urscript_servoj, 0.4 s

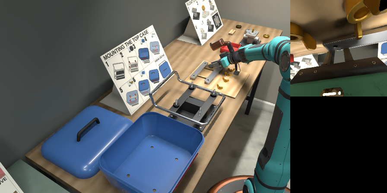R joints 63 5 115 67 46 -99, 509 -556 16, 80 -11 -59, 14 99 0, 27. Camera 164 787 786, 41 -69 -60, -86 -51 0
servoj([1.1016, 0.0801, 2.0055, 1.1720, 0.8039, -1.7215])
rq_move(193)

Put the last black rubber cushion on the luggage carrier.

servoj([1.0772, -0.0310, 2.0560, 1.1223, 0.8089, -1.6333])
rq_move(214)
